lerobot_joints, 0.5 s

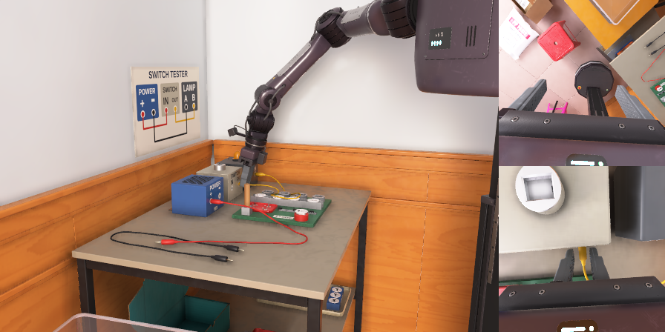R joints 63 91 -111 77 -30 2 123, 318 -668 49, 19 -17 -97, -65 -76 0, 24. L joints 155 22 -140 91 -77 57 138, 487 202 523, 0 0 -100, 0 -100 0, 110. Torso joints 841. Base. Camera 814 724 413, -34 -92 -21, -94 34 0
{"right_j1.pos": 62.6, "right_j2.pos": 90.7, "right_j3.pos": -111.0, "right_j4.pos": 76.6, "right_j5.pos": -29.7, "right_j6.pos": 2.0, "right_j7.pos": 122.6, "right_grip.pos": 22, "left_j1.pos": 155.1, "left_j2.pos": 22.4, "left_j3.pos": -140.0, "left_j4.pos": 91.2, "left_j5.pos": -77.4, "left_j6.pos": 56.7, "left_j7.pos": 137.9, "left_grip.pos": 100, "t1.pos": 840.6, "forward.pos": 0.0, "left.pos": 0.0, "turn_left.pos": 0.0}

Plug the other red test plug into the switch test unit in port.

{"right_j1.pos": 64.8, "right_j2.pos": 97.8, "right_j3.pos": -107.3, "right_j4.pos": 85.3, "right_j5.pos": -34.1, "right_j6.pos": -2.0, "right_j7.pos": 120.2, "right_grip.pos": 31, "left_j1.pos": 155.1, "left_j2.pos": 22.5, "left_j3.pos": -140.0, "left_j4.pos": 91.4, "left_j5.pos": -77.4, "left_j6.pos": 56.7, "left_j7.pos": 138.0, "left_grip.pos": 100, "t1.pos": 840.6, "forward.pos": 0.0, "left.pos": 0.1, "turn_left.pos": 0.0}
